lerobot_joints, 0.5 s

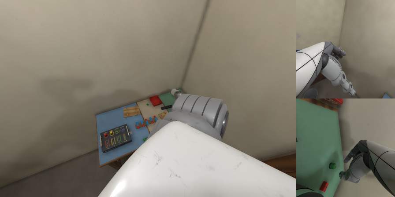R joints -22 48 0 59 -31 -22 51, 240 -880 53, -24 -68 -69, 94 -34 0, 18, tips 15 27 134, 16 76 136, 7 47 80, -11 43 71. L joints -21 79 95 122 -75 98 -105, 280 416 757, 50 -55 -67, -80 -59 -11, 104, tips 9 10 133, 25 -112 135, 7 -113 135, -11 -113 131. Torso joints 907. Base. Head -58 47. Camera 93 -67 823, 36 -57 -74, -84 -54 0
{"right_j1.pos": -22.3, "right_j2.pos": 48.4, "right_j3.pos": -0.2, "right_j4.pos": 58.6, "right_j5.pos": -30.5, "right_j6.pos": -21.7, "right_j7.pos": 51.1, "right_grip.pos": 17, "right_thumb_x.pos": 14.7, "right_thumb_y.pos": 27.0, "right_thumb_z.pos": 133.8, "right_index_x.pos": 16.2, "right_index_y.pos": 75.6, "right_index_z.pos": 136.1, "right_middle_x.pos": 6.9, "right_middle_y.pos": 46.8, "right_middle_z.pos": 79.8, "right_ring_x.pos": -11.0, "right_ring_y.pos": 43.2, "right_ring_z.pos": 71.2, "left_j1.pos": -20.8, "left_j2.pos": 78.8, "left_j3.pos": 94.6, "left_j4.pos": 121.8, "left_j5.pos": -74.8, "left_j6.pos": 97.8, "left_j7.pos": -105.3, "left_grip.pos": 100, "left_thumb_x.pos": 8.8, "left_thumb_y.pos": 9.9, "left_thumb_z.pos": 133.1, "left_index_x.pos": 24.9, "left_index_y.pos": -112.5, "left_index_z.pos": 134.8, "left_middle_x.pos": 6.5, "left_middle_y.pos": -112.5, "left_middle_z.pos": 135.3, "left_ring_x.pos": -11.3, "left_ring_y.pos": -113.1, "left_ring_z.pos": 131.3, "t1.pos": 906.9, "forward.pos": 0.0, "left.pos": 0.0, "turn_left.pos": 0.0, "pan.pos": -57.5, "tilt.pos": 47.4}

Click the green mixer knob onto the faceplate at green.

{"right_j1.pos": -16.8, "right_j2.pos": 41.2, "right_j3.pos": 9.3, "right_j4.pos": 47.2, "right_j5.pos": -47.5, "right_j6.pos": -12.9, "right_j7.pos": 54.5, "right_grip.pos": 17, "right_thumb_x.pos": 14.6, "right_thumb_y.pos": 27.1, "right_thumb_z.pos": 133.8, "right_index_x.pos": 15.9, "right_index_y.pos": 75.6, "right_index_z.pos": 136.1, "right_middle_x.pos": 6.8, "right_middle_y.pos": 46.8, "right_middle_z.pos": 79.9, "right_ring_x.pos": -11.1, "right_ring_y.pos": 43.0, "right_ring_z.pos": 70.4, "left_j1.pos": -20.8, "left_j2.pos": 78.8, "left_j3.pos": 94.6, "left_j4.pos": 121.8, "left_j5.pos": -74.8, "left_j6.pos": 97.9, "left_j7.pos": -105.3, "left_grip.pos": 100, "left_thumb_x.pos": 8.8, "left_thumb_y.pos": 9.9, "left_thumb_z.pos": 133.1, "left_index_x.pos": 24.9, "left_index_y.pos": -112.5, "left_index_z.pos": 134.8, "left_middle_x.pos": 6.5, "left_middle_y.pos": -112.5, "left_middle_z.pos": 135.3, "left_ring_x.pos": -11.3, "left_ring_y.pos": -113.1, "left_ring_z.pos": 131.3, "t1.pos": 907.0, "forward.pos": 0.0, "left.pos": 0.0, "turn_left.pos": 0.0, "pan.pos": -57.5, "tilt.pos": 47.4}
